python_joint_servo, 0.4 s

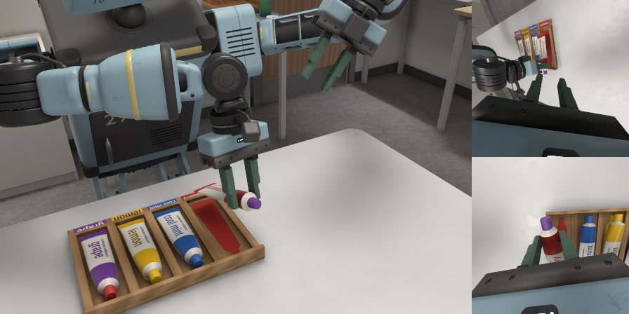R joints 134 2 -95 77 -88 85 -116, 556 52 103, 24 1 -97, 17 -98 4, 36. L joints -45 130 107 85 126 -95 -155, 518 220 270, -1 -58 -81, 39 75 -54, 31. Torso joints 381. Base. Camera 1117 -204 553, -78 35 -51, 43 90 -5
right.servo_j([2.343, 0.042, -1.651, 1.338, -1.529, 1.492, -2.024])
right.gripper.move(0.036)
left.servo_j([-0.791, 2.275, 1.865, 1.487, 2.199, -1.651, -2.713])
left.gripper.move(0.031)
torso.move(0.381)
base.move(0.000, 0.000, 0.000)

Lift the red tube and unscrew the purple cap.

right.servo_j([2.426, 0.022, -1.660, 1.467, -1.687, 1.411, -2.023])
right.gripper.move(0.030)
left.servo_j([-0.791, 2.275, 1.865, 1.488, 2.199, -1.650, -2.713])
